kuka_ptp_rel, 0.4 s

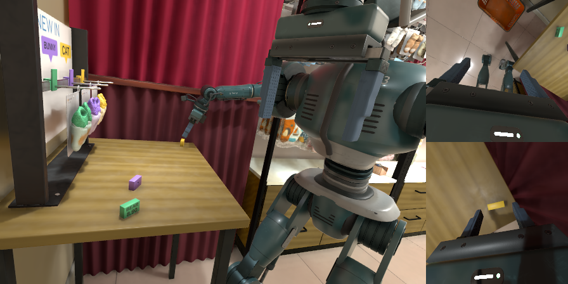R joints 91 142 -101 122 -104 61 21, 150 -602 61, 29 -23 -93, -62 -79 1, 65. L joints 115 28 -90 98 114 -99 72, 416 82 275, 0 0 -100, 0 -100 0, 110. Torso joints 334. Base. Camera 688 231 304, -62 -74 -26, -78 61 14

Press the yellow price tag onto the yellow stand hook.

R: PTP_REL {A1 2.82, A2 -2.86, A3 -8.07, A4 -2.97, A5 -5.08, A6 -4.47, A7 1.49}
R: GRIP(24.7)
L: PTP_REL {A1 -0.04, A2 0.16, A3 0.00, A4 0.17, A5 -0.04, A6 0.07, A7 0.01}
